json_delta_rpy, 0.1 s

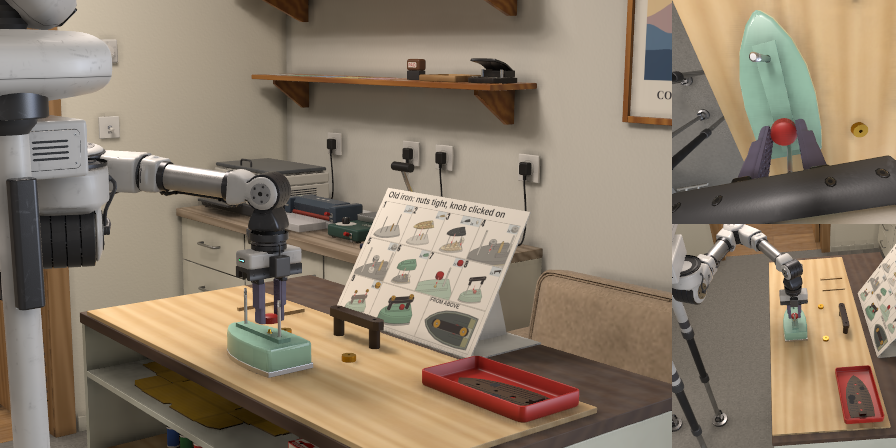R 628 38 100, -1 -1 -100, 100 0 -1, 29. Base. Camera -355 -1483 580, 59 79 -17, 80 -60 0

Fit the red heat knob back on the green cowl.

{"arm": {"position": {"x": 0.1, "y": -0.1, "z": -1.4}, "grip": 0.18}}
